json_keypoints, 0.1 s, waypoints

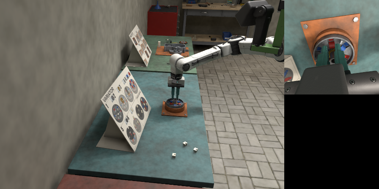R 859 -81 74, 0 0 -100, -91 -42 0, 16. Base. Camera 362 1235 799, 43 -78 -46, -87 -49 1
{"arm": {"points": [859.1, -81.5, 194.4, 874.9, -73.6, 74.3, 842.3, -88.7, 74.4]}, "base": [0.0, 0.0, 0.000]}

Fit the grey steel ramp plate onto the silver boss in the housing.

{"arm": {"points": [859.5, -81.5, 231.6, 875.2, -73.7, 111.5, 842.6, -88.8, 111.6]}, "base": [-0.5, -0.1, -0.001]}
